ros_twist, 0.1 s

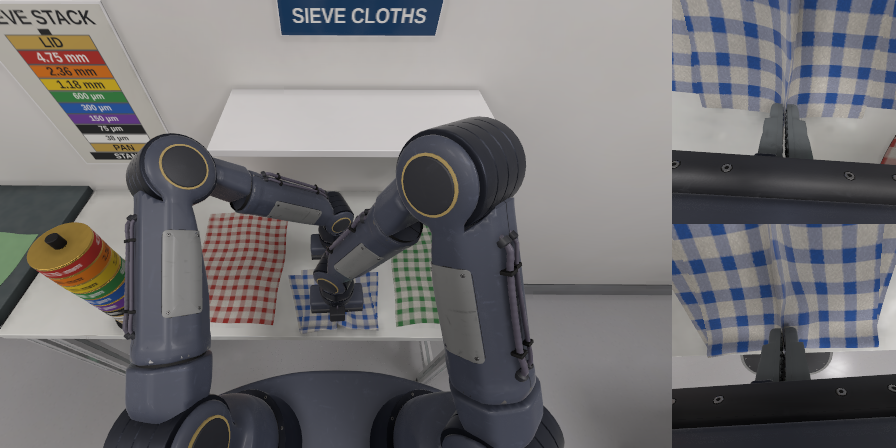R 319 -1 41, 0 0 -100, 5 -100 0, 3. L 453 5 42, 0 0 -100, -4 100 0, 2. Base. Head 0 52. Camera 48 0 748, 61 0 -79, 0 -100 0

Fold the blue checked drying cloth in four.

right_twist: {linear: {x: -0.001, y: 0.002, z: -0.063}, angular: {x: 0.00, y: 0.00, z: 0.00}}
right_gripper: {position: 0.002}
left_twist: {linear: {x: 0.000, y: 0.000, z: -0.059}, angular: {x: 0.00, y: 0.00, z: 0.00}}
left_gripper: {position: 0.001}
cmd_vel: {linear: {x: 0.000, y: 0.000}, angular: {z: 0.00}}
head: {pan: 0.00, tilt: 0.00}
